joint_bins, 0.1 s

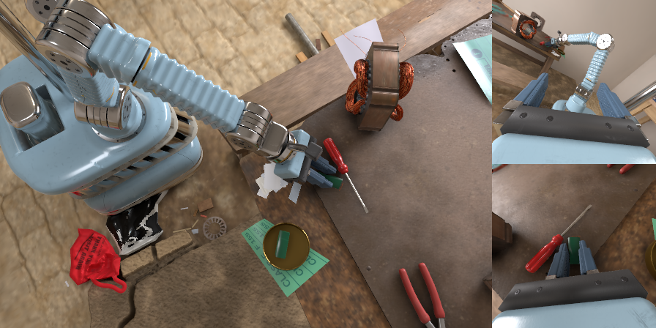R joints 129 -9 77 109 1 10 174, 411 -650 688, 49 -55 -68, -74 -67 0, 22. L joints -19 -5 -24 117 60 94 91, 335 106 868, -18 -98 -7, -90 14 41, 94. Torso joints 218. Camera 176 -809 1465, 12 33 -94, 86 -50 -6

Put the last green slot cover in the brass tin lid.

123 128 123 127 129 130 127 60 128 128 128 128 128 128 128 255 128
